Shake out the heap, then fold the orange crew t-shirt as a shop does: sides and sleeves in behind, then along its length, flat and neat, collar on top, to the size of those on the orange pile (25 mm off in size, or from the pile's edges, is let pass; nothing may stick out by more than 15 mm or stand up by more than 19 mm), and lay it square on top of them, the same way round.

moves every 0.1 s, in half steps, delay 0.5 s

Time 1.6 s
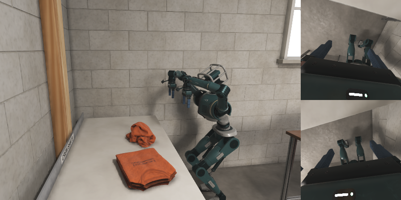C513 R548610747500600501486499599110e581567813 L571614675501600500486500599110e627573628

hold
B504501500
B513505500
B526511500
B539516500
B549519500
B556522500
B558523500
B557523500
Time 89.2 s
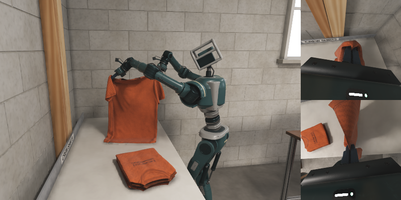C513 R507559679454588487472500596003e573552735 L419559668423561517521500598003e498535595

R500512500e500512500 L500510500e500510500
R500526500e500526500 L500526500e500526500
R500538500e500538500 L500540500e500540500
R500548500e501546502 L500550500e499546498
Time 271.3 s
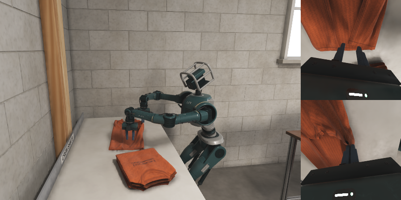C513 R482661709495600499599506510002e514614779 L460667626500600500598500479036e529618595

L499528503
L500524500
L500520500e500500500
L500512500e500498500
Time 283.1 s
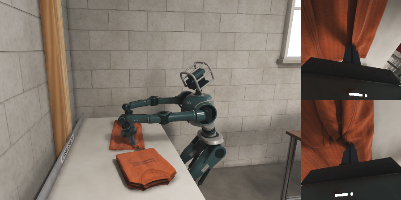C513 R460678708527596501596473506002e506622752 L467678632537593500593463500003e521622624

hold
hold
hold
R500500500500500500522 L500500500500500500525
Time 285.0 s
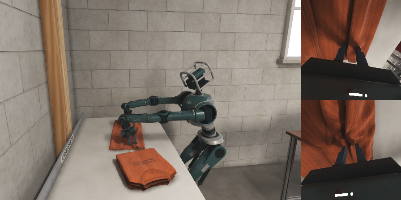C513 R458675707527596501596473506027e505621748 L467678631537593500593463500031e521621628

R497490504500498504503 L496494497498498505500
R496478506500496509500 L494486496498498510500
R495470507500496513503 L495480496500496513503
R494468510499496516500 L493478499499496516500
R493462517497496517500 L495474494498492519500
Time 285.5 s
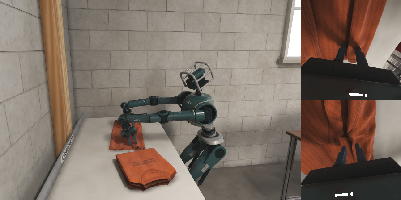C513 R457675707527596501596473506027e505620747 L467678631537593500593463500031e521621628

R493456535497496515500 L498462487499488521500
R496450554497496513500 L502452479498484521503
R496448563499496512500 L503448476498482521500
R494448564499498512503e520472557 L505448475498480521500
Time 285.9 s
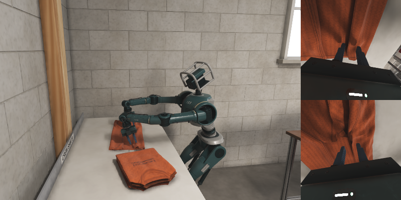C513 R456670708520598502598480509033e506618751 L466675630530595500595470502034e522622615

R494448564499498512500 L505448475498480521500
R497456555499498512500 L504456478497484517500
R498474532 L501474488498490510500
L500492496499498503503
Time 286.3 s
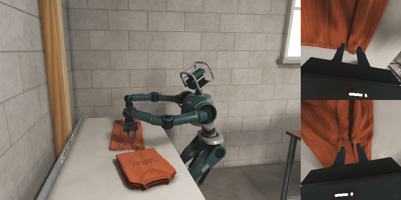C513 R455661717509600501599491512033e508614762 L465667627515599500598485511037e526622601

L499502498500500500500
L500502500
hold
hold
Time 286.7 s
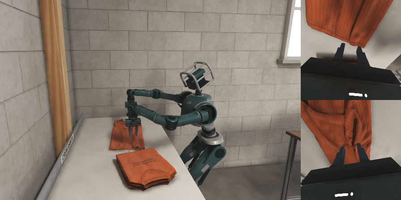C513 R454651729500600500599500513036e512609774 L466657622500600500597500524037e531619590

L500500500
hold
hold
R497528486500496500497
R494554471500492500495
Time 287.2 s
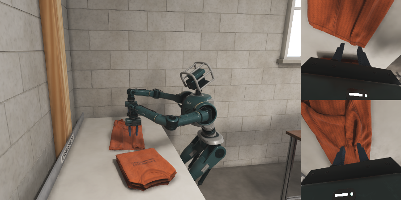C513 R454650729500600500599499513036e513609774 L466657622500600499597500525040e532619589

R493568465500492500500
R493566465500492500497
R494568467500492500500
R495564469500492500500e494522480
R496550479
R498534492
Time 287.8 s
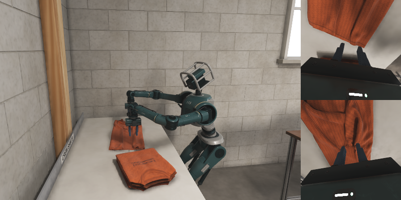C513 R453656726501600501599499516031e512612773 L466657622500600499597500524040e532619589

R500528500
R501526502
R500528500
R500526500
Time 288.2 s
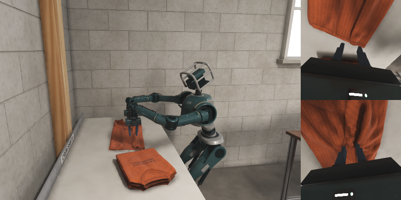C513 R452670719501600501598499522028e509618768 L466657622500600499597500524040e532619589

R500516500
R500506500
hold
hold
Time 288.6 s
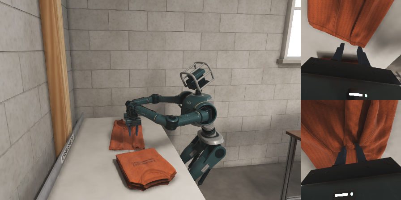C513 R452677718501600500597499522028e509621767 L466657622500600499597500524040e532619589

R500504500500500500493
hold
R500504500501500502490
hold
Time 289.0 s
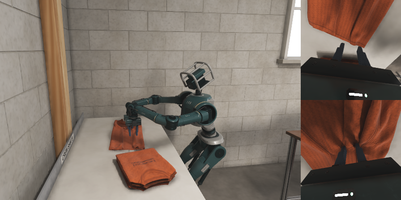C513 R452680718501600500597499522028e509622767 L466657622500600499597500524040e532619589

R500504500498500501509
hold
R500504500500500500500
hold
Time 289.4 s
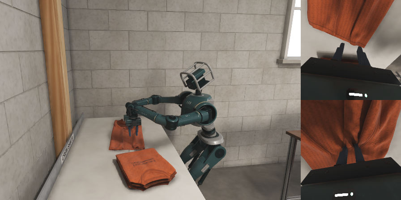C513 R452680718501600500597499523017e509622766 L466657622500600499597500524040e532619589

hold
R501504502500500500493
hold
hold
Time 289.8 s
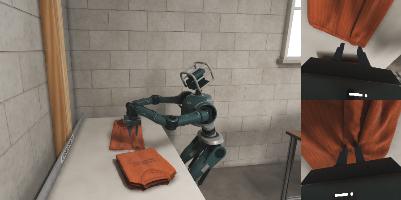C513 R452680718500600500597500523022e509622767 L466657622500600499597500524040e532619589

hold
R500504500500500500495
hold
R500502500500500500496
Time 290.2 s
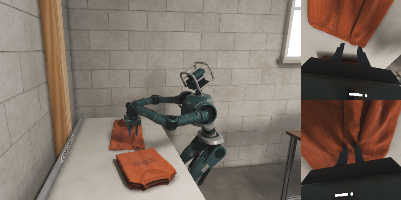C513 R452680718500600500597500523016e509622767 L466657622500600499597500524040e532619589

hold
R501502502500500500495
hold
hold
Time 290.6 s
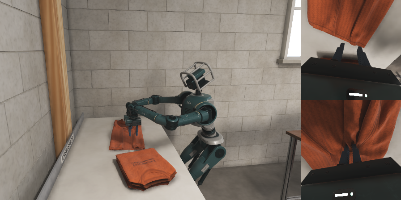C513 R452680718500600500597500523011e509622767 L466657622500600499597500524040e532619589

R500504500
hold
hold
hold
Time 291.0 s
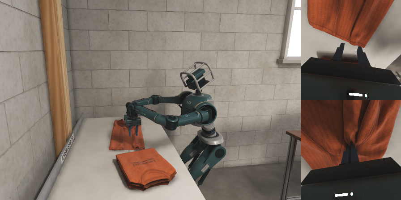C513 R452680718500600500597500523003e510622767 L466657622500600499597500524040e532619589

hold
R495494503
R490486503
R486482503
R487480500
R486480503
R486480503
R486480503
R487482502
